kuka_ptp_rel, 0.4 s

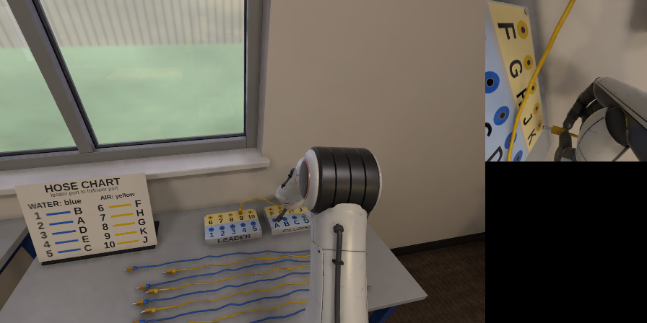R joints 14 30 111 -138 33 71, 704 -291 94, 10 -79 -60, 99 14 -1, 0, tips 24 52 155, 26 79 157, 10 64 89, -14 60 80, -31 60 72. Torso joints 469. Base. Camera 29 140 774, 82 -15 -56, -18 -98 0

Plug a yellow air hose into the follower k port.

PTP_REL {A1 -0.03, A2 1.92, A3 -0.07, A4 -2.84, A5 1.44, A6 2.45}
GRIP(0.1)
